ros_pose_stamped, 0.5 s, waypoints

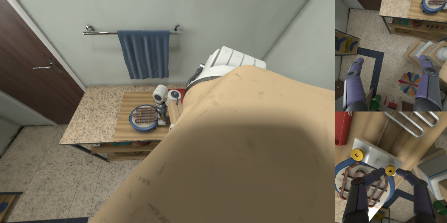R 280 -410 128, -1 0 -100, -84 54 1, 24, tips 0 -22 145, 0 19 145. L 300 275 593, 38 -20 -90, -71 -69 -15, 126, tips 0 75 146, 0 -74 147. Base. Head -63 55. Camera 70 -64 787, 25 -51 -82, -89 -46 2
right_pose: {position: {x: 0.2801, y: -0.4101, z: 0.1281}, orientation: {x: 0.479, y: -0.878, z: -0.002, w: 0.003}}
right_gripper: {position: 0.0242}
right_thumb: {thumb_x: 0.0000, thumb_y: -0.0217, thumb_z: 0.1449}
right_index: {index_x: 0.0000, index_y: 0.0191, index_z: 0.1454}
left_pose: {position: {x: 0.3000, y: 0.2753, z: 0.5929}, orientation: {x: 0.892, y: -0.394, z: 0.221, w: 0.014}}
left_gripper: {position: 0.1261}
left_thumb: {thumb_x: 0.0000, thumb_y: 0.0746, thumb_z: 0.1460}
left_index: {index_x: 0.0000, index_y: -0.0741, index_z: 0.1465}
base: {forward: 0.0000, left: 0.0000, turn_left: 0.000}
head: {pan: -1.098, tilt: 0.962}

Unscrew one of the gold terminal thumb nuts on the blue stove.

right_pose: {position: {x: 0.2805, y: -0.4100, z: 0.1287}, orientation: {x: -0.061, y: -0.998, z: -0.001, w: 0.004}}
right_gripper: {position: 0.0247}
right_thumb: {thumb_x: 0.0000, thumb_y: -0.0213, thumb_z: 0.1448}
right_index: {index_x: 0.0000, index_y: 0.0211, index_z: 0.1454}
left_pose: {position: {x: 0.2996, y: 0.2755, z: 0.5928}, orientation: {x: 0.892, y: -0.394, z: 0.222, w: 0.016}}
base: {forward: 0.0002, left: -0.0001, turn_left: 0.001}
head: {pan: -1.096, tilt: 0.961}
